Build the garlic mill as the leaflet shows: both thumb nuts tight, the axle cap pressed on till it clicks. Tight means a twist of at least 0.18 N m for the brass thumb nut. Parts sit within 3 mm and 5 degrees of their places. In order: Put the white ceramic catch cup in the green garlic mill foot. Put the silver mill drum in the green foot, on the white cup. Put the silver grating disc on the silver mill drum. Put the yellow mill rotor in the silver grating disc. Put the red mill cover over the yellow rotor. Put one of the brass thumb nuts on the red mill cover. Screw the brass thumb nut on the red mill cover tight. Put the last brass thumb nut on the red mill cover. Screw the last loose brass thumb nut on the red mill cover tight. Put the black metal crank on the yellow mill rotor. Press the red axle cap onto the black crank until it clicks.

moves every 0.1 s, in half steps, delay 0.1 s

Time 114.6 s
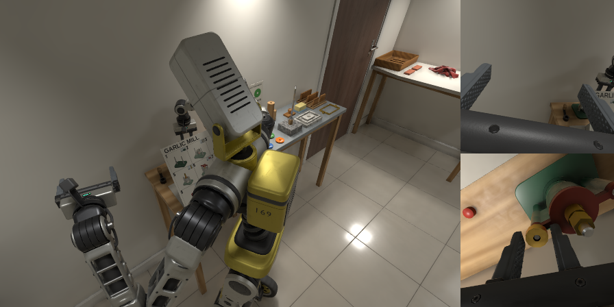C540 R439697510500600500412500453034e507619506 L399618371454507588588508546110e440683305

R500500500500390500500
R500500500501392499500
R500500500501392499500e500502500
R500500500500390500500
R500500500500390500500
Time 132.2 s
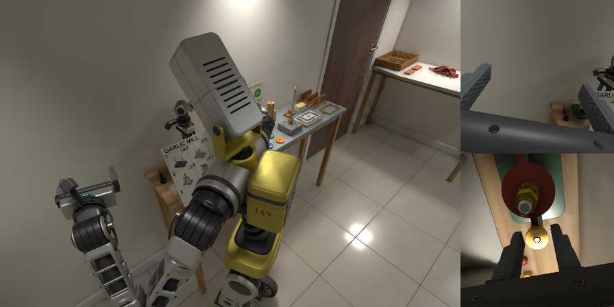C540 R439698510500600500420500560034e507619506 L399618371454507588588508546110e440683305

R500500500500392500500
R499498499500390500500
R500500500501390499500e500502500
R500500500500390500500
R500500500500392500500
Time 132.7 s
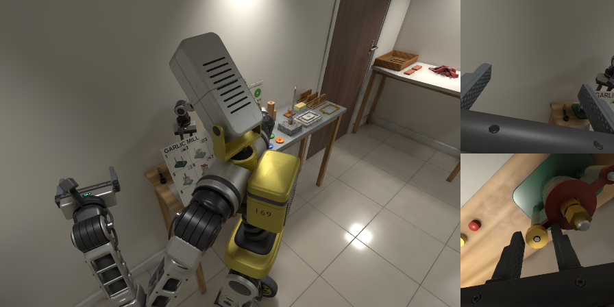C540 R438698510500600500408500461034e507620506 L399618371454507588588508546110e440683305

R501500501500392500500e500498500
R500500500500390500500
R499498499500390500500
R500500500501392499500
R500500500500392500500e500502500
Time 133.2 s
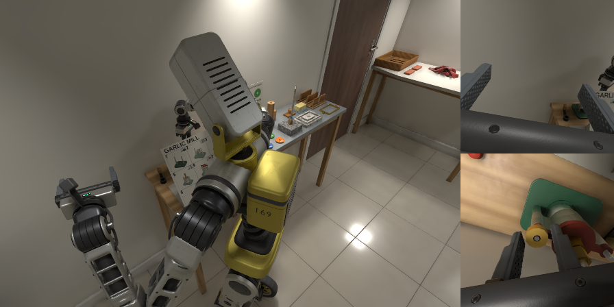C540 R439698510500600500476500403034e507620506 L399618371454507588588508546110e440683305

R500500500500390500500
R500500500500390500500
R500500500500392500500e500500500
R501500501500392500500
R500500500500390500500
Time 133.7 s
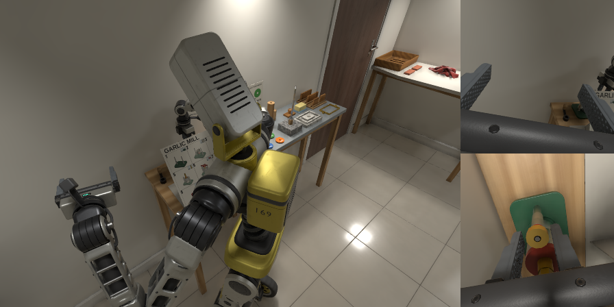C540 R439698510500600500578500437034e507621506 L399618371454507588588508546110e440682305

R500502500501390499500e500504500
R500500500501392501500
R500498500500416500500
R500500500500460500500
hold
